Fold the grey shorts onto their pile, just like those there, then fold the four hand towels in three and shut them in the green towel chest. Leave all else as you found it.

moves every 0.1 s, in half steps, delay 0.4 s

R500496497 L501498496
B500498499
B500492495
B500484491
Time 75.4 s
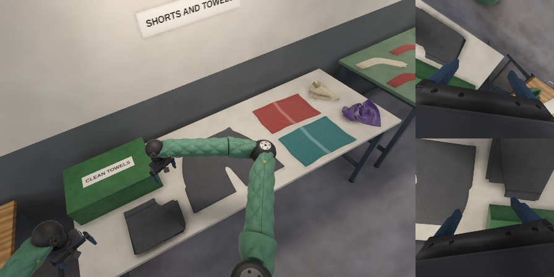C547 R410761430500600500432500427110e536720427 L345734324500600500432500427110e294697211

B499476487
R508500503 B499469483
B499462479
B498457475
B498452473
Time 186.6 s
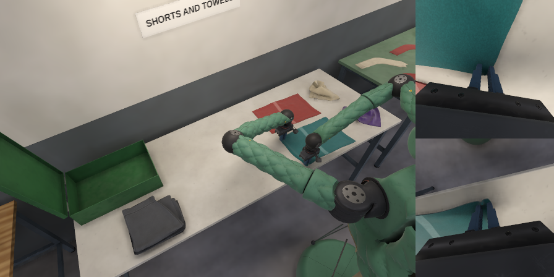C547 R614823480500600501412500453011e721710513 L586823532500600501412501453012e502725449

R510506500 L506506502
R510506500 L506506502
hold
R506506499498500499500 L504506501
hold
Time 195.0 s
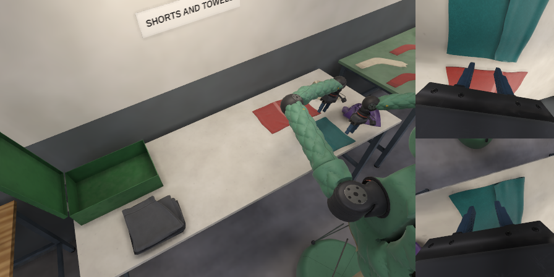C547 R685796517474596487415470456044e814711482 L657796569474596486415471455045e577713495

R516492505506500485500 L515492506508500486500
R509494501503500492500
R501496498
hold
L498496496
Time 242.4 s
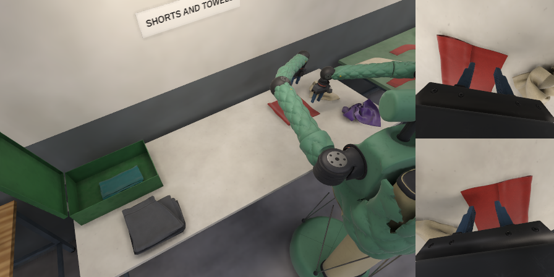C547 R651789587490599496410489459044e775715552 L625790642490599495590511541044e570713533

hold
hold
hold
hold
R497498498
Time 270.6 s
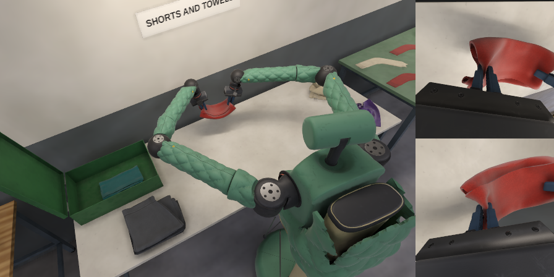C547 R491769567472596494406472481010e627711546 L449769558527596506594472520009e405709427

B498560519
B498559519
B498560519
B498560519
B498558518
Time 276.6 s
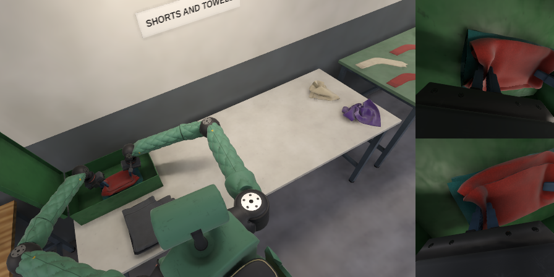C547 R335816469475596487415472456010e473735485 L298816449525596513585472544009e292730318

R514496505504500491514 L492494494496500509516
R514496505504500491500 L490496493496500509500
R512494504505500494500 L492494494496500509500
R509486504504500495500 L495484496
R508472503502500497500e486506495 L500470497496500505500e506488522
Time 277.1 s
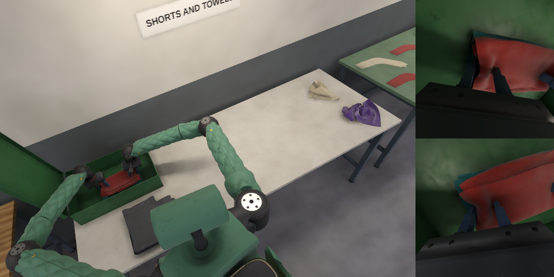C547 R338816470483598491413481454051e471732485 L295816448517598509587481546051e292727320

R506448502502500497500e479478495 L500448497496500505500
R509430501502500494500 L500428497498500506500
R507416500503500492500 L498418496497500508500
R507418500503500492500 L498416496497500508500
R506420502505500494500 L500420497495500506500e508466523
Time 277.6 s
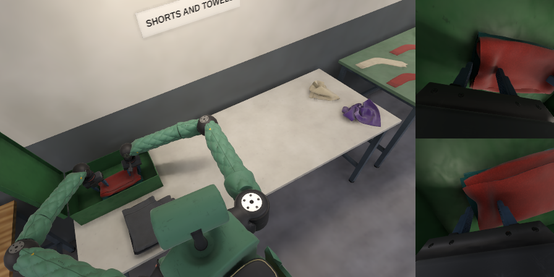C547 R340813472488599494412487454054e470727485 L293812446511599506588488546054e292722320

R506418502505500494500 L498420499495500506500e509460521
R507420500503500492500 L500420500495500506500e511462523
R507426500503500492500 L499426494494500508500e510472520
R506442502502500494500 L500438497e509482519
R504462501502500497500 L500460500499500504500e506498519
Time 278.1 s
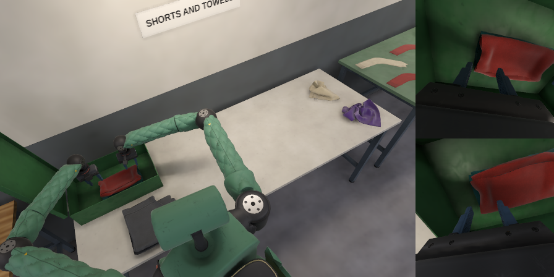C547 R341791472494600498412494453054e470713484 L292791446505600503588494547054e293710319

R503482500 L501482498e505506521
hold
hold
hold
hold
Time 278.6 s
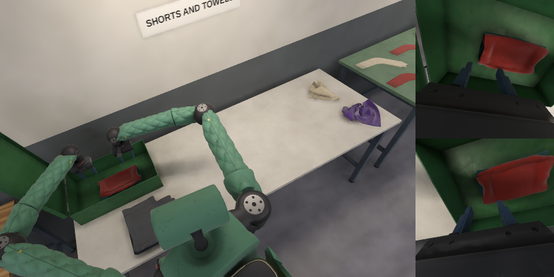C547 R342777472499600500412499453054e469706483 L291777445500600500589500547054e294703319

hold
hold
L503494500
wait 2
L504496498
hold
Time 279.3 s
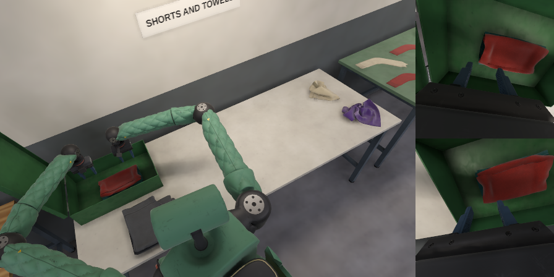C547 R342777472499600500412500453054e469706483 L291777445500600500589500547054e294703319

R503502500 L503502500
R503512500 L504512501
R500530497 L506530502
R498552496 L509552504
R495566496500500500503 L511566505500500500503
R495572496 L511570505
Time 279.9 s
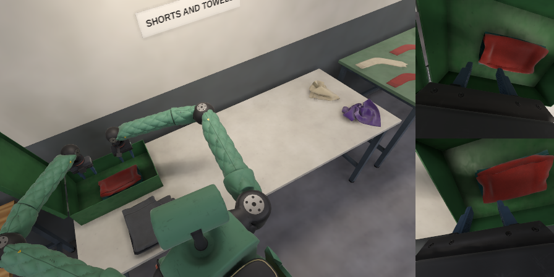C547 R342777472499600500412500453054e469706483 L291777445500600500588500547054e294703319

R496566495 L511568505500500500504
R497566493 L511566505
R499556494 L512556504e509536536
R501540496 L509536501
R500520497 L504520501
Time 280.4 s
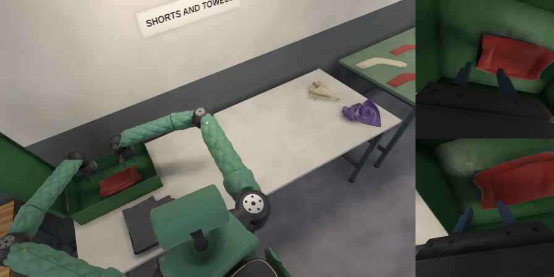C547 R340794472500600500412500453057e465716483 L293793447500600500588500547058e293712322

R501510498 L503510500
R503510500 L503508500
R504514501 L503514500
R503520500 L503520500
R502522501 L503522500
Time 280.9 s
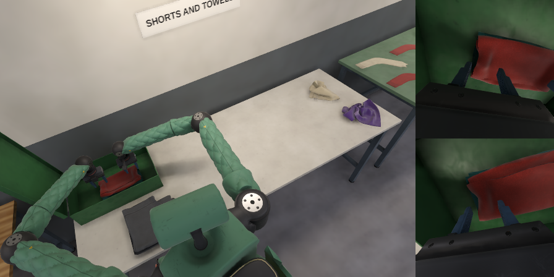C547 R339805471500600500412500453057e464721482 L294805448500600500588500547058e294716324

R503522500 L503520500
R503520500 L503520500
R504516498 L503516500
R503510500 L503510500
R501504498500500500493 L504502501500500500492
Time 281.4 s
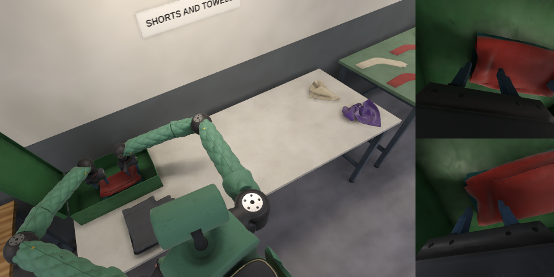C547 R339811471500600500412500453057e463724482 L294810448500600500588500547058e294719325

L506500499
R500498497499500502491 L507498500501500498484
R497498498 L509496501
R495498496498500503490 L509496504501500498490
R494496495499500504490 L511498505501500498490
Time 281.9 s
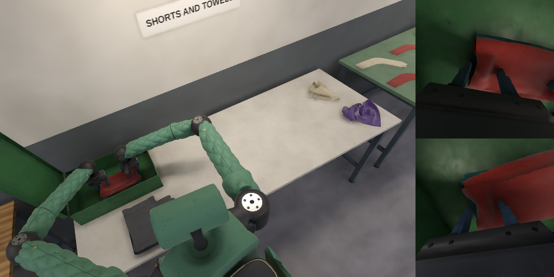C547 R339815471500600500412500453051e462726482 L294815448500600500588500547058e294721326

R495496496499500504490 L510498503502500497490
R496496495 L510496503502500497490
R496496495499500502494 L509496501501500498494
R495496494498500503500 L510496503501500498500
R495498496498500503492 L510496503501500498491
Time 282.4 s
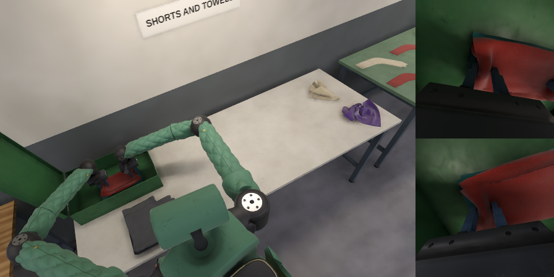C547 R338815470497600499412497453023e462727482 L296815449502600501588498547023e294722326

R495498496498500503500 L510496503501500496500
R496498495499500504494 L508496503501500496494
R498498496500500503494 L506498502501500498494
R500496497499500502495 L506496502500500500495
R501496498499500502495 L506496499500500500495
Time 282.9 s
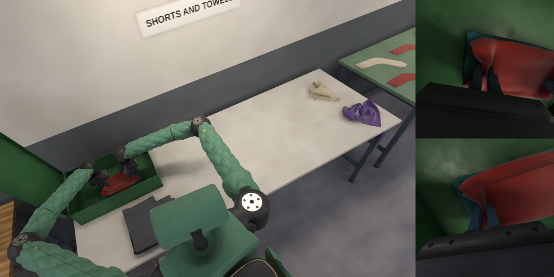C547 R336815469495600497412495453012e462728481 L298815450505600503588495547012e294723326

R503498500500500500495 L504496501500500500495
hold
hold
hold
hold
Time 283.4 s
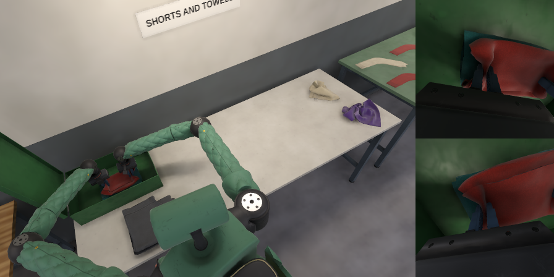C547 R335815469494600497412493453010e461729481 L299815450506600503588493547010e294723326

R502496497
hold
R501498498
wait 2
R503492500 L503494500
R503488500 L504488498
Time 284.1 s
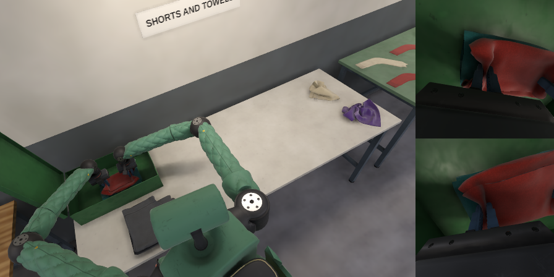C547 R335815468494600497412493453010e461729481 L299815450506600503588493547010e294723326

R504480501 L504480498
R504474501 L503474500
R504470501 L503470500
R504472501 L503472500e507494515
R504478501e489496495 L501478498
R506484502500500500540e489500495 L500484500500500500540e507506515
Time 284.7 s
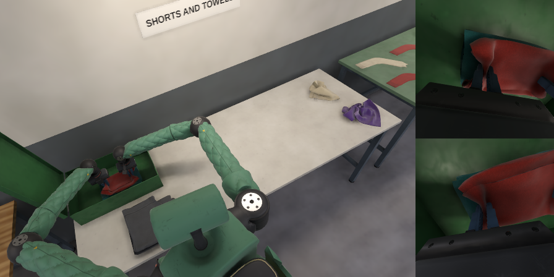C547 R335813468494600497412493453010e462727481 L299812450506600503588493547010e294722326

R511488505500500500540 L494490495500500503540
R520498507501500498540 L487498488498502503540
R522492511501500498540 L481490489499502502540
R525496510501500498526 L482496487500500500540
R521496508 L485496489500498500526
